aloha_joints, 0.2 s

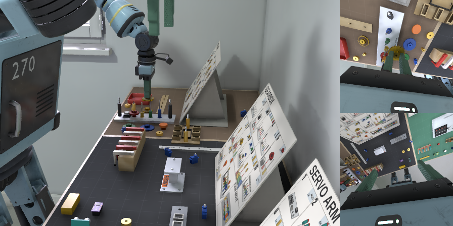R joints 115 14 -69 85 -78 115 -104, 430 -43 479, 0 0 -100, 0 -100 0, 110. L joints 50 108 -78 116 87 -50 19, 210 560 123, 0 0 -100, 14 -99 0, 17. Torso joints 503. Base. Camera 650 -871 600, -22 91 -35, 97 24 0
[0.869, 1.887, -1.358, 2.032, 1.514, -0.880, 0.334, 0.16, 2.003, 0.242, -1.209, 1.482, -1.358, 1.999, -1.813, 1.00, 0.503, 0.000, 0.000, 0.000]

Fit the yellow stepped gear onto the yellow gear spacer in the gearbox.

[0.856, 1.950, -1.416, 2.002, 1.575, -0.810, 0.218, 0.08, 2.003, 0.241, -1.210, 1.481, -1.359, 1.999, -1.814, 1.00, 0.503, 0.000, 0.000, 0.000]
